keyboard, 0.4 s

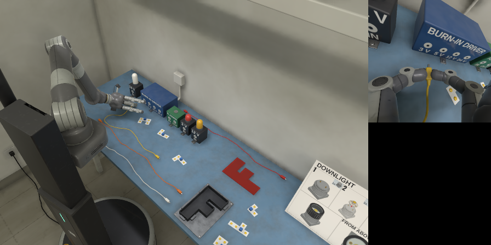R -326 1272 1434, 75 55 36, 62 -40 -68, 5, tips 0 -17 157, 30 126 155, 0 12 159, -30 127 155. Base. Camera 1324, 0 71 71, 100 1 0

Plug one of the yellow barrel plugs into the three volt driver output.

> d14 f8 w10 x5
